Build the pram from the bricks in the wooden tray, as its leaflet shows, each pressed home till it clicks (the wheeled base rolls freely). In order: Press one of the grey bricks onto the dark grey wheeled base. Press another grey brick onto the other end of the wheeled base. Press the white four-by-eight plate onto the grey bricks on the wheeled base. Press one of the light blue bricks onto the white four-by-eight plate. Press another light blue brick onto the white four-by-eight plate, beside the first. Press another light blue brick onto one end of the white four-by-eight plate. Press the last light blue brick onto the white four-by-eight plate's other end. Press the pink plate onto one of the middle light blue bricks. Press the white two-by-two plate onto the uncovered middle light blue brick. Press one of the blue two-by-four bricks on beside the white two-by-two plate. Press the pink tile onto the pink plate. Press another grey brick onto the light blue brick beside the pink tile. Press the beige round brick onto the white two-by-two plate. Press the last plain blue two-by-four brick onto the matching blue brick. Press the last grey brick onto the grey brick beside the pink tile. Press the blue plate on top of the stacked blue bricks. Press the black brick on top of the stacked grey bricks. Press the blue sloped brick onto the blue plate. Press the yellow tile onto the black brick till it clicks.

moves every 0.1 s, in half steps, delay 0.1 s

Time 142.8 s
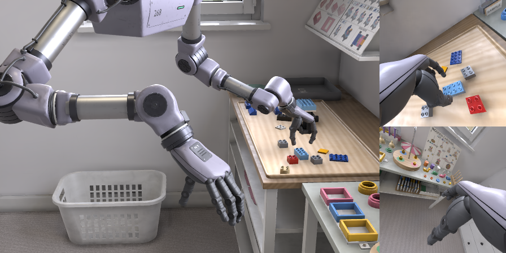C519 R508617471500600500588500453096t515488623i526605624m505606625r484606622l460602603e406569502 L600664675500600500406500467031t515485624i523422625m505457574r489460566l473462559e502592693

Lt500501500i500498500m500500501
Lt500507501i501492502m500499512
Lt500516501i501484501m500486535
Lt500522499i502478499m500463546
Lt500519498m500443536
Li501489498m500458517
Lm500474502
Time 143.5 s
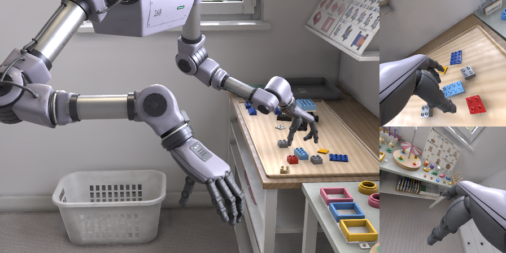C519 R508617471500600500588500453096t515488623i526605624m505606625r484606622l460602603e406569502 L600664675500600500406500467082t515507624i525399626m505422623r489460566l473462559e502592692

Lm500488499
hold
L500498500500492500500t500497501i500503501m500505500
L500496500500476500500t500494501i499507500m500512500
L499496497500466500500t500491501i499509500m500512500
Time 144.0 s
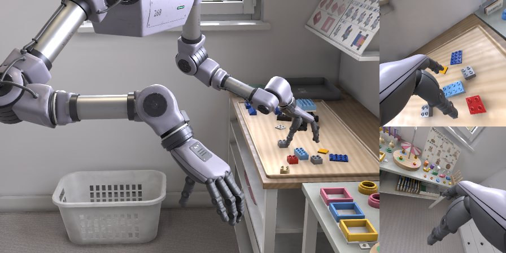C519 R508617471500600500588500453096t515488623i526605624m505606625r484606622l460602603e406569502 L600664675500600500406500465096t515511623i526397625m505396625r489460566l473462559e502593692

L499498497500462500500t500494500i499508499m500504500
L500500500500462500500t500495500i500502500m500502500
L501500498500462500500
L501500498502462501500t500493501i500504500m500505500r500500499
L501500498502462501500t500498500i500501500m500501500r500500501
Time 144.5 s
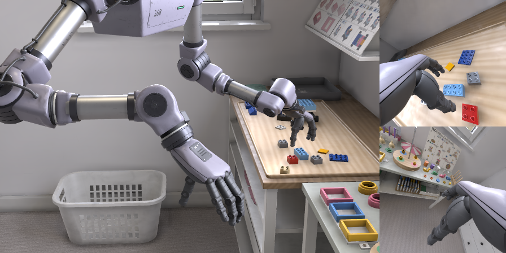C519 R508617471500600500588500453096t515488623i526605624m505606625r484606622l460602603e406569502 L600663675500600499423499436080t515501624i525406626m505407625r489460566l473462559e504596684

L500500500500462500500t500496500i500501500m500502500r500499500
L498502499500462500500t500501500m500498500r500500501
L501502498502462501500t500501500
L501502498502462501500
L501502498500464500500
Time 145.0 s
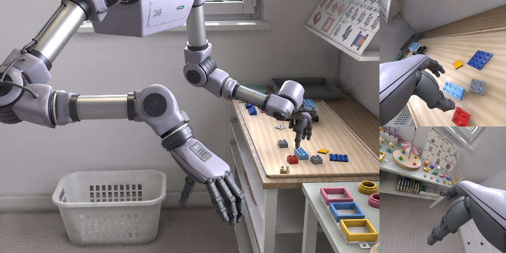C519 R508617471500600500588500453096t515488623i526605624m505606625r484606622l460602603e406569502 L600664675500600499451500413075t515498625i525408626m505408625r489460566l473462559e510599676

L500502500500464500500
L501502498502462501500
L501502498502462501500
L501502498500462500500
L500502500499462502500
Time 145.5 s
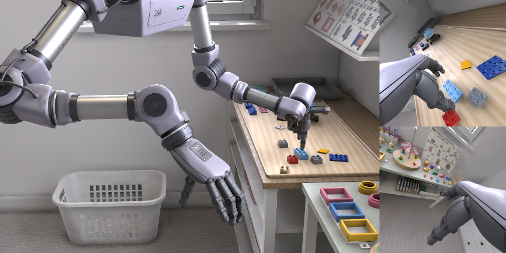C519 R508617471500600500588500453096t515488623i526605624m505606625r484606622l460602603e406569502 L600664674500600500484500401076t515499625i525408626m505408625r489460567l473462559e517600669

L500506500499464502500
L500508500502464501500
L498508499502474501500
L501502498500488500500
L500500500
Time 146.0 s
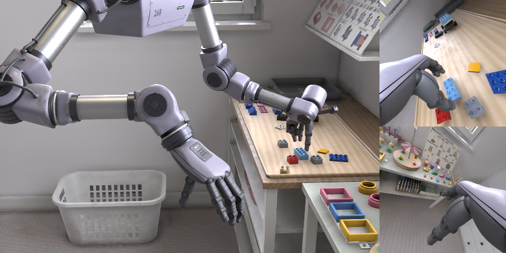C519 R508617471500600500588500453096t515488623i526605624m505606625r484606622l460602603e406569502 L600666674500600500516500401076t515499625i525408626m505408625r489460567l473462559e525599664

hold
hold
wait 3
L499512502500504500500
L500524504500506500500
L499534502
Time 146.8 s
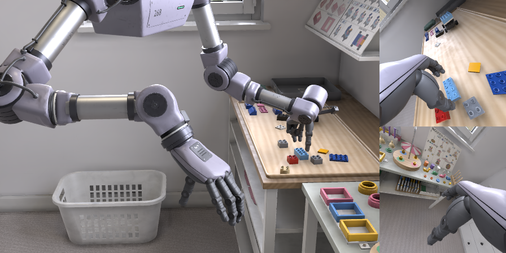C519 R508617471500600500588500453096t515488623i526605624m505606625r484606622l460602603e406569502 L600666674500600500516500401076t515499625i525408626m505408625r489460567l473462559e526599664

L500536500
L501532498
L500524500
hold
hold
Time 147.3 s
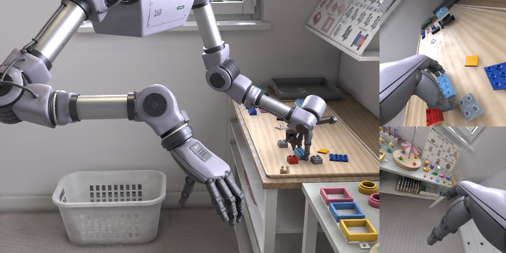C519 R508617471500600500588500453096t515488623i526605624m505606625r484606622l460602603e406569502 L600675674500600500515500401076t515499625i525408626m505408625r489460567l473462559e527599661

L500500500
hold
Li500501500m500502500
Lt500496500i500504500m500505500
Lm500505500
Li500504500m500505500
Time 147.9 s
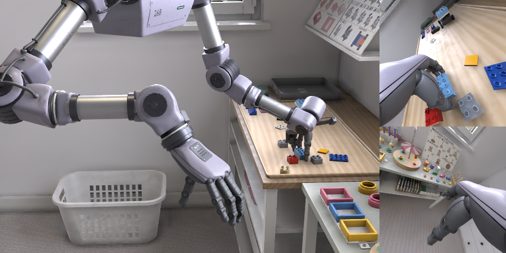C519 R508617471500600500588500453096t515488623i526605624m505606625r484606622l460602603e406569502 L600675675500600500515500401071t515497625i524410626m505411625r489460567l473462559e527599661

Lt500496500i500504500m500505500
Li500504500m500505500
Lt500496500i500504500m500505500
Lt500501500i500504500m500501500
Li500504500
Li500501500m500499500
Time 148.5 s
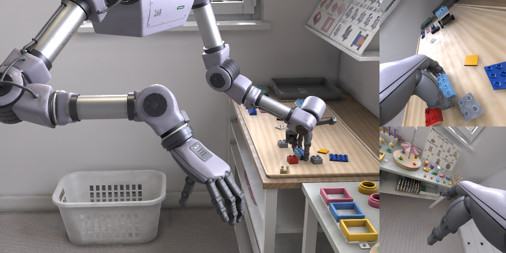C519 R508617471500600500588500453096t515488623i526605624m505606625r484606622l460602603e406569502 L600675675500600500515500401062t515493625i524417626m505417625r489460567l473462559e527599661

Lt501483499i500506500m500508499r500500498l500500499
Lt502466495i499514498m500515496r500500497l500500497
L500498500t503455489i498521496m500521494r500500497
L500482500t503458489r500500497
L500464500t504456488i498523496m500523494r500500497l500500498
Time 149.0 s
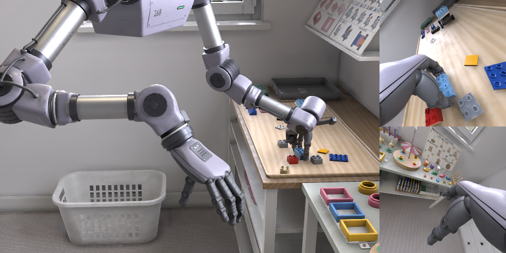C519 R508617471500600500588500453096t515488623i526605624m505606625r484606622l460602603e406569502 L600675674500600500515500401057t514491624i524418625m505418625r489460564l473462557e527599661

L502454501t505456488r500500497l500500498
L502452501r500500497l500500498
L500470500r500499497l500499498
hold
Lt506456488r500499498l500499498
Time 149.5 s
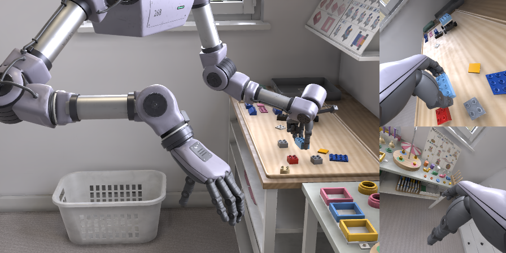C519 R508617471500600500588500453096t515488623i526605624m505606625r484606622l460602603e406569502 L600665675500600500515500401057t514490624i524419625m505418625r489460559l473462554e525599665

L500500500
Lr500499498l500499498 B500501501
B499507504
B497517511
B495529520
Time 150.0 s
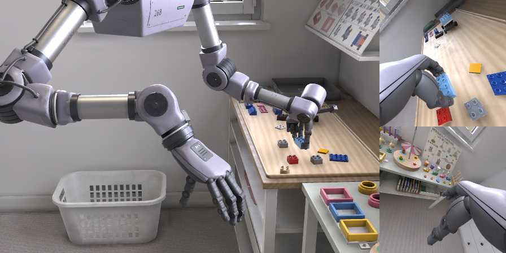C519 R509617471500600500588500453096t515488623i526605624m505606625r484606622l460602603e407569502 L600665675500600500515500401057t515491625i524418625m505418625r488458556l472460551e525599666

B493540529
L503498504 B491549535
B490557540
B489562543
B488563544
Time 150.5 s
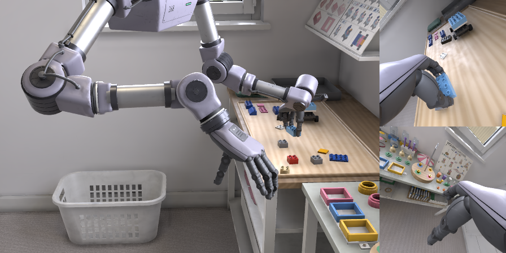C519 R530617499500600500593500463096t515488623i526605624m505606625r484606622l460602603e426569518 L598665712500600500526500403057t515491625i524418625m505418625r488458556l472460551e525599694

B488563544
B488561544
B489556540
B491550536
B493541529
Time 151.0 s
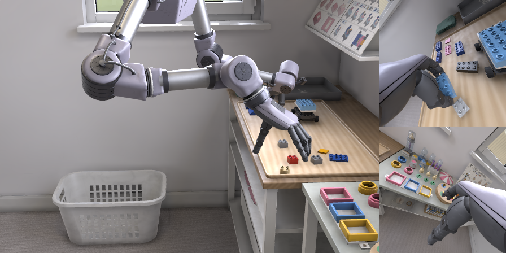C519 R556617543500600500598500479096t515488623i526605624m505606625r484606622l460602603e450569545 L588665764500600500542500409057t515491625i524418625m505418625r488458556l472460551e519599734

B495531522
B497519514
B499508506
hold
hold
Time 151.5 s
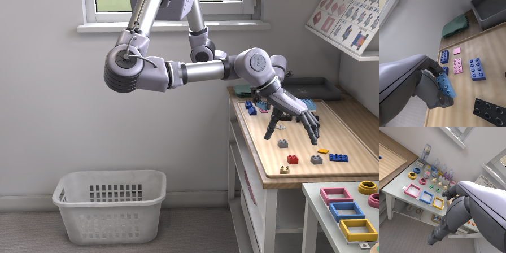C519 R565617564500600500599500486096t515488623i526605624m505606625r484606622l460602603e459569558 L581665787500600500548500412057t515491625i524418625m505418625r488458556l472460551e514599752

hold
hold
hold
hold
L506482501500510500500
L514466503500520500500
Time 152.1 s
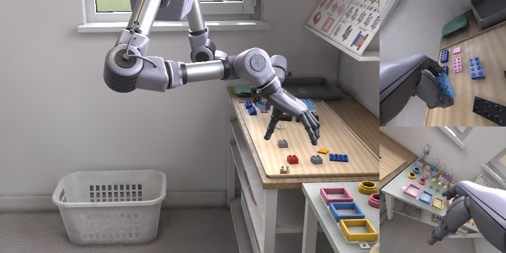C519 R565617563500600500599500486096t515488623i526605624m505606625r484606622l460602603e459569558 L581665786500600500548500412057t515491625i524418625m505418625r488458556l472460551e514599751

L522464505500530500500
L527472505500534500500
L527478505500536500500
L529482506500538500500
L529484506500538500500
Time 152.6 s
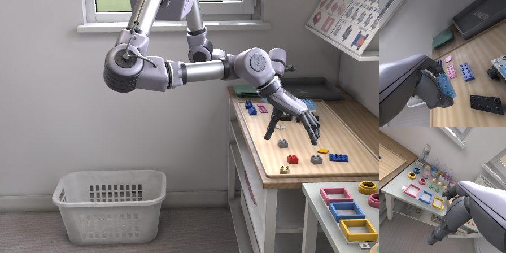C519 R565617563500600500599500486096t515488623i526605624m505606625r484606622l460602603e459569558 L587657787500600500523500403057t515491625i524418625m505418625r488458556l472460551e512599754

L529486504500538500500
L528488503501538498500
L527490505501538498500
L527492505500538500500
L529490504500538500500
